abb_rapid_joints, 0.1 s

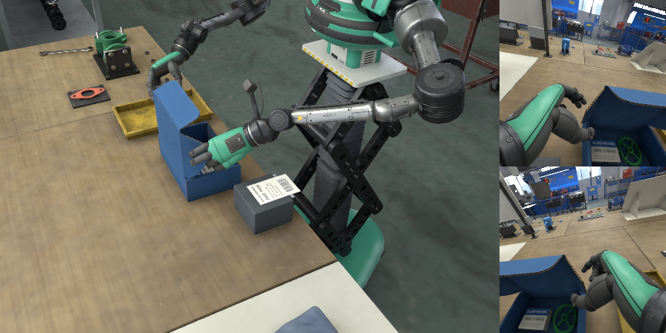R joints 21 44 -32 110 36 -43 75, 534 -114 179, 22 70 -68, 96 -28 1, 33, tips 15 14 124, 15 80 125, 6 43 74, -10 40 66, -21 39 59. L joints 60 67 -81 106 43 -21 96, 537 173 174, 20 -71 -68, -96 -26 0, 50, tips 15 -14 125, 23 -80 126, 6 -79 126, -10 -40 66, -22 -39 59. Torso joints 384. Base. Camera 884 1063 893, -36 -69 -63, -89 46 0
T_ROB_R: MoveAbsJ [21.5,43.7,-32.4,109.6,36.2,-43.5,74.6], vmax, fine, tool0;
T_ROB_R: g_MoveTo 32.6;
T_ROB_R: Set_thumb [15.1,14.0,124.1];
T_ROB_R: Set_index [15.5,79.7,125.4];
T_ROB_R: Set_middle [6.4,43.5,74.5];
T_ROB_R: Set_ring [-9.9,40.0,66.0];
T_ROB_R: Set_little [-21.0,39.0,59.4];
T_ROB_L: MoveAbsJ [60.2,66.7,-81.0,106.3,42.8,-20.9,95.6], vmax, fine, tool0;
T_ROB_L: g_MoveTo 50.3;
T_ROB_L: Set_thumb [14.6,-14.1,124.8];
T_ROB_L: Set_index [23.3,-79.5,125.8];
T_ROB_L: Set_middle [6.5,-79.3,125.6];
T_ROB_L: Set_ring [-9.9,-40.1,65.6];
T_ROB_L: Set_little [-21.6,-38.8,59.5];
Set_torso [383.6];
Set_base [0.0,0.0,0.0];

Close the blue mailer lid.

T_ROB_R: MoveAbsJ [29.1,47.6,-36.3,103.7,52.1,-42.4,59.5], vmax, fine, tool0;
T_ROB_R: g_MoveTo 33.0;
T_ROB_R: Set_thumb [15.1,13.9,124.1];
T_ROB_R: Set_index [15.5,79.9,125.0];
T_ROB_R: Set_middle [6.4,43.6,74.4];
T_ROB_R: Set_ring [-10.0,40.0,65.9];
T_ROB_R: Set_little [-20.8,38.9,59.4];
T_ROB_L: MoveAbsJ [73.6,66.0,-92.9,99.9,74.2,-18.3,63.3], vmax, fine, tool0;
T_ROB_L: Set_thumb [14.7,-14.1,124.8];
T_ROB_L: Set_middle [6.5,-79.1,125.5];
T_ROB_L: Set_ring [-9.9,-40.1,65.5];
T_ROB_L: Set_little [-21.3,-38.8,59.2];
Set_base [0.0,-0.1,0.0];
